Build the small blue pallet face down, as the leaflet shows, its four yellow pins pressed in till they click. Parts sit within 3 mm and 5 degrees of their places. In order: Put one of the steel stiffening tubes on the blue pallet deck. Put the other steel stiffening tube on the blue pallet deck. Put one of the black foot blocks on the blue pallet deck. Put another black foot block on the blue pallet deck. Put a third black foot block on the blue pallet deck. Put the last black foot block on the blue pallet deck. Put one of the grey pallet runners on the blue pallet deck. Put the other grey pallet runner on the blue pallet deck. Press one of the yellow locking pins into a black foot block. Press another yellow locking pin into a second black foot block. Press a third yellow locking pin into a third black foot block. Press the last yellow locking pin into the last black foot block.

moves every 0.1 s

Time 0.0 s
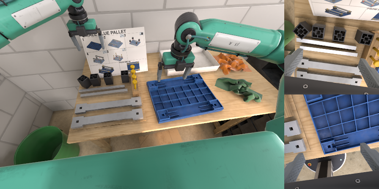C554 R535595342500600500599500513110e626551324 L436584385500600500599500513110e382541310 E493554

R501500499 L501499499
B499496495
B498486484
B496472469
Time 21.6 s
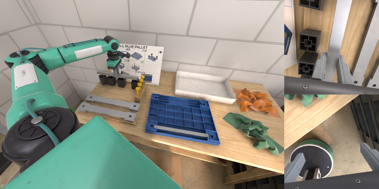C545 R652598271500600500578500438110e653556180 L460615411500600500476500403020e390560350 E539546

L548476488
L552486487499499500500
L554493486
L554498486
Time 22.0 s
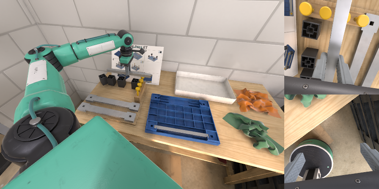C545 R652598271500600500578500438110e652556180 L481608405500600500477500403020e402560359 E539546

L554499486500499500500
L553500486
L554500486
L554500486
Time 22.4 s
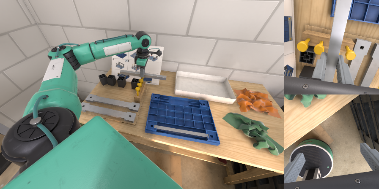C545 R652598271500600500578500438110e652556180 L505607399500600500478500402020e418562367 E539546

L554501486500499500500
L554502486
L553504486
L552508486500500499500
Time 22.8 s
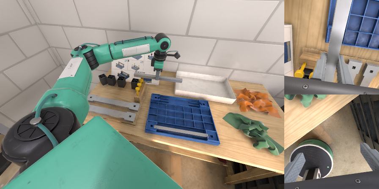C545 R652598271500600500578500438110e652556180 L528608392499600499479499402020e438564373 E539546

L552513487500499499500e543473507
L549521488e542474504
L545525489e542498501
L541535489e541515499
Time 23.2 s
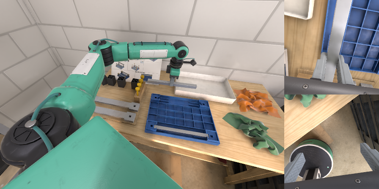C545 R652598271500600500578500438110e652556180 L549617386500600499480499402020e457560375 E539546

L536539492e536519497
L532543493500499500500e532522495
L529543493e532519494
L521537495
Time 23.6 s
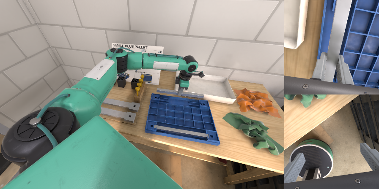C545 R652598271500600500578500438110e652556180 L564634382499600499481499402020e473568373 E539546

L512526497
L505514500
hold
hold
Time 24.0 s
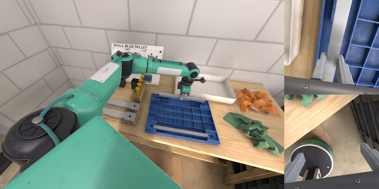C545 R652598271500600500578500438110e652556180 L568641382500600499481499402020e477572372 E539546

hold
L500501500
hold
L499502500
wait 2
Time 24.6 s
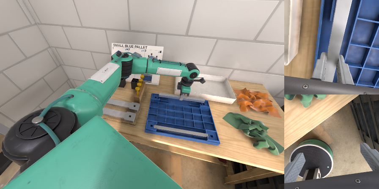C545 R652598271500600500578500438110e652556180 L567642381500600499481499402020e476572372 E539546

hold
L498504501
L496507502
L497506502
hold
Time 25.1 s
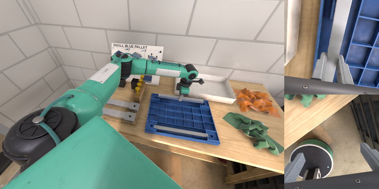C545 R652598271500600500578500438110e652556180 L566644382500600499481499402020e476573372 E539546

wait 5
L500499501
hold
hold
hold
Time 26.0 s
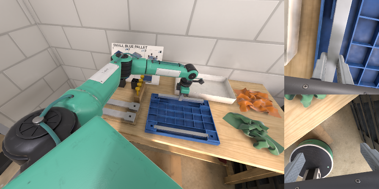C545 R652598271500600500578500438110e652556180 L566643382500600499481499402020e476573372 E539546

L500503501
L500506501
L500509501
L500510501
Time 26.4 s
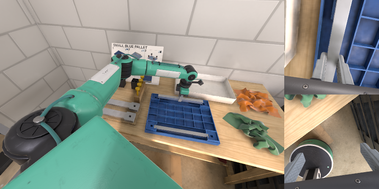C545 R652598271500600500578500438110e652556180 L566646382500600499481499402020e476574372 E539546

L500513501
L500514501
L500514501500500499500
L500513501
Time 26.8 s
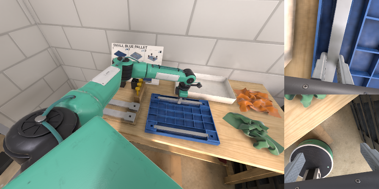C545 R652598271500600500578500438110e652556180 L566652382500600499481500402020e476577371 E539546

L499508501
hold
hold
L500503501500500500512
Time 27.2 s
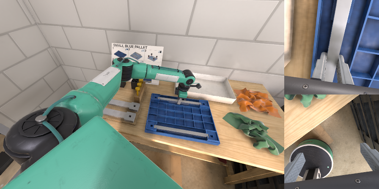C545 R652598271500600500578500438110e652556180 L566653382501600500481500402021e476578371 E539546

hold
hold
hold
L500498500
L499486501e498488503
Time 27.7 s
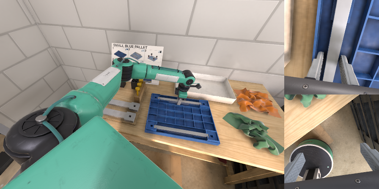C545 R652598271500600500578500438110e652556180 L566653382500600500481500402032e476578371 E539546

L496472503500500500536
L484464509
L471464515500501500500
L462470520
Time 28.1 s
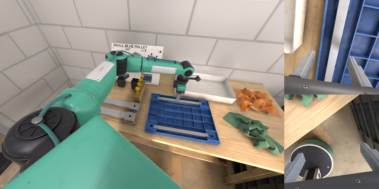C545 R652598271500600500578500438110e652556180 L559638385501600500481501402068e468570374 E539546

L457477522499502501500
L455480524e458487502
L455481524500501500500e458487500
L454480524500501500500e458489498
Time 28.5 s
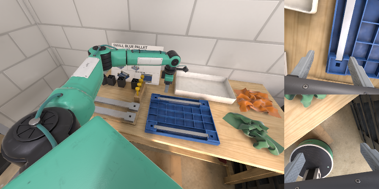C545 R652598271500600500578500438110e652556180 L540629395501600500478500402068e449565374 E539546

L455481523500502501500e463488497
L455481524
L455481524500501500500
L455483524499502500500
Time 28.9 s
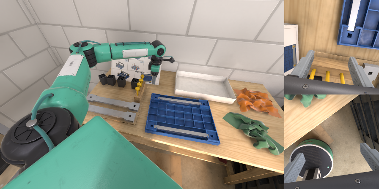C545 R652598271500600500578500438110e652556180 L520619405501600500476501403068e433560372 E539546

L454486524
L453494525500501501500
L454505525500501501500e472499490
L458520522500501500500e476501491
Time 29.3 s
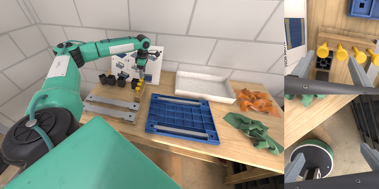C545 R652598271500600500578500438110e652556180 L499617415500600500474500403068e420560368 E539546

L466532518500501500500
L476532513
L485524509
L493513504
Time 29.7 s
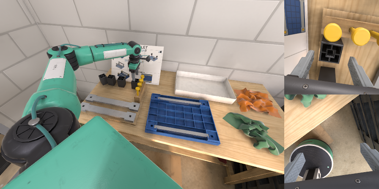C545 R652598271500600500578500438110e652556180 L488628421501600499473500404068e415562366 E539546

L499505501
L501501501501501500500
hold
hold
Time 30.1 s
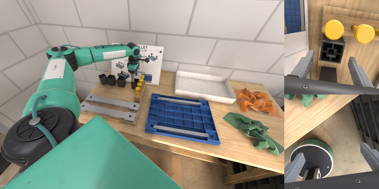C545 R652598271500600500578500438110e652556180 L487629421501600500472501404068e414562366 E539546

L501501500
hold
L502501500
hold
L502501500
hold
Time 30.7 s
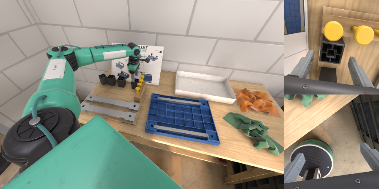C545 R652598271500600500578500438110e652556180 L488629421501600500472501404068e414563366 E539546

hold
hold
L501509501
L500517502
L500522502
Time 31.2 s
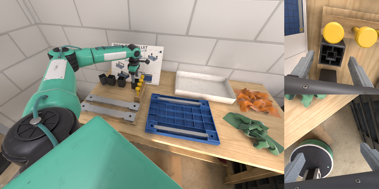C545 R652598271500600500578500438110e652556180 L488633421500600500472501404068e415564366 E539546

L501523501
L501520500
L501516500
L501509501
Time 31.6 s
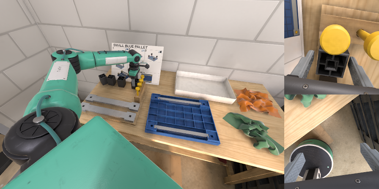C545 R652598271500600500578500438110e652556180 L488641421500600500472500404068e416566366 E539546

hold
hold
L500501500499500501460
L500501500499500501460
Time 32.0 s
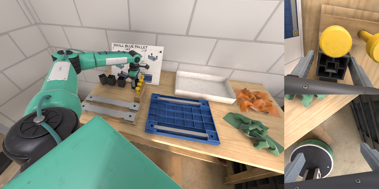C545 R652598271500600500578500438110e652556180 L488642421500600500472500404064e416567366 E539546

L501501501500500500460
L501501501500500500490
L501501501500500500490
L501501501500500500490
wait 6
L500501501
hold
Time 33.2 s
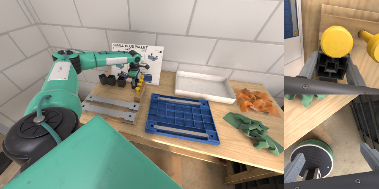C545 R652598271500600500578500438110e652556180 L488642422500600500472500404049e416567366 E539546

hold
hold
L501486500
L501469500e494487498
L503455500e497483500
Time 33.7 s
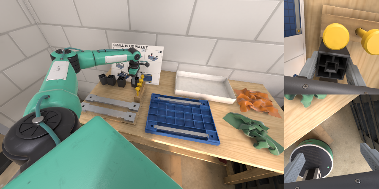C545 R652598271500600500578500438110e652556180 L487636421500600500472500404049e415565366 E539546

L506449498
L510447497500499500500
L513448496
L521451493
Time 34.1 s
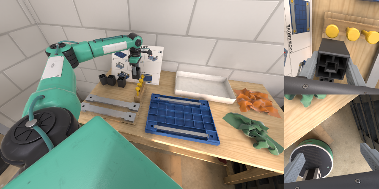C545 R652598271500600500578500438110e652556180 L491613420500600500473500404049e415558366 E539546

L529456490e518486507
L538468486e525485509
L546478483499499500500
L549490481
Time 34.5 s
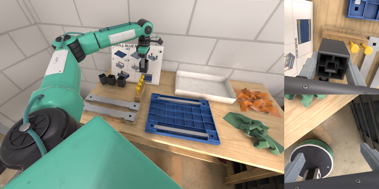C545 R652597271500600500578500438110e652556180 L507597414500600500474500404049e426552370 E539546

L551498481500499500500
L552504481500499500500
L551507481500499500500e539500507
L551510480500499500500e539500505
